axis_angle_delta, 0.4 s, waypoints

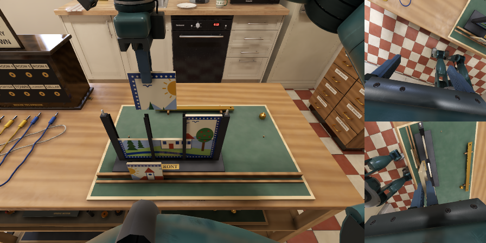R 446 -6 1145, -1 -1 -100, 98 -19 -1, 7. L 316 373 1135, 0 0 -100, 0 -100 0, 110. Base. Head -11 45. Camera 109 -16 1337, 69 -13 -71, -19 -98 0

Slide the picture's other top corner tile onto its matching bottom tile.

right position: 3.1 7.7 -1.2; rotation: 0.45 -0.89 0.07 0.4; gripper: 0.0
left position: 0.0 0.0 0.0; rotation: -0.89 0.30 -0.35 0.1
base: 0.0 0.0 0.0
head: 0.1 0.0
